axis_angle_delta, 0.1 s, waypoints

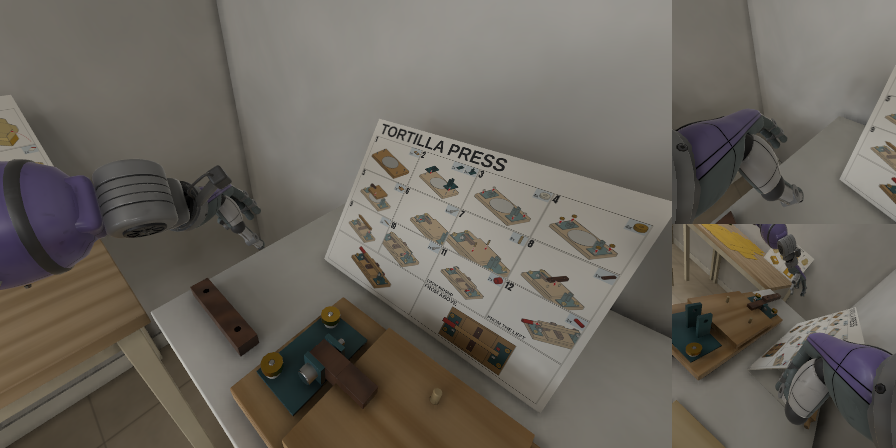R 442 -299 183, -1 0 -100, 31 95 0, 0, tips 21 44 80, 18 46 124, 6 43 74, -10 40 67. L 558 269 124, 36 -40 -85, -83 -55 -9, 70, tips 15 -5 124, 24 -91 125, 7 -89 125, -10 -40 66. Base. Camera 178 22 445, 78 20 -59, 25 -97 0

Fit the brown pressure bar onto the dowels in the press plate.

right position: 0.0 0.1 -0.1; rotation: -0.05 -0.95 0.30 0.5; thumb: 0.0 0.0 0.0; index: 0.0 0.1 0.1; middle: 0.0 0.0 0.1; ring: 0.0 0.0 0.0
left position: -1.9 0.5 -1.0; rotation: 0.34 0.27 -0.90 13.9; gripper: 5.4; thumb: 0.0 -0.6 0.0; index: 0.0 1.2 0.0; middle: 0.0 0.6 0.0; ring: 0.0 0.0 0.0
